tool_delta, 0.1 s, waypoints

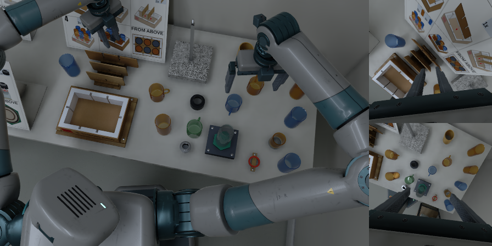R 201 820 392, 0 100 0, 100 0 6, 128. L -249 953 634, 0 100 -1, 71 0 70, 34. Base. Camera 1150, 1 95 32, 100 -1 0

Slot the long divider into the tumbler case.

R500500500500500500500 L514496521500500485500 B500500500
